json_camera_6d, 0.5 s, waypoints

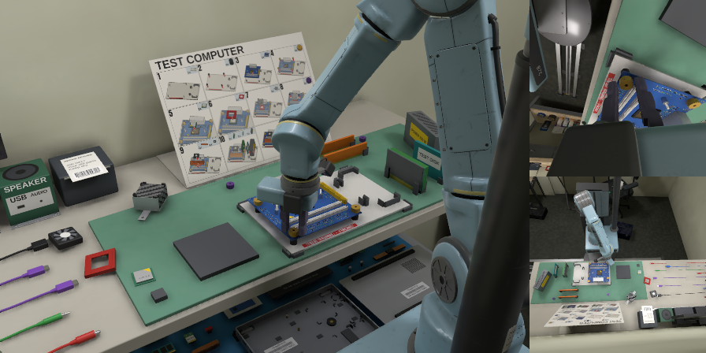R 64 95 968, 2 86 51, -92 -19 36, 22. Base. Camera 625, -2 -86 -50
{"arm": {"position": [0.064, 0.095, 0.968], "rotation": [-0.402, 0.471, -0.785, -0.915, -0.187, 0.356], "gripper": 0.022}, "base": [0.000, 0.000, 0.000]}

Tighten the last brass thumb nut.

{"arm": {"position": [0.063, 0.091, 0.976], "rotation": [0.524, 0.420, -0.740, -0.851, 0.279, -0.444], "gripper": 0.022}, "base": [0.000, 0.000, 0.000]}
